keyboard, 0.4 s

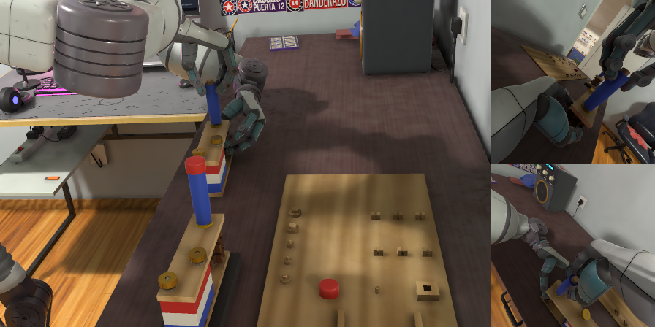R -122 450 1260, -2 100 2, 96 1 28, 18, tips 21 37 153, 34 77 155, 9 74 154. L -114 590 1266, -68 38 -63, -68 -1 73, 37, tips 21 -28 153, 30 -85 154, 6 -87 154. Base. Camera 634, -4 46 89, 100 10 0

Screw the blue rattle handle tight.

R> e20 x15 L> x15
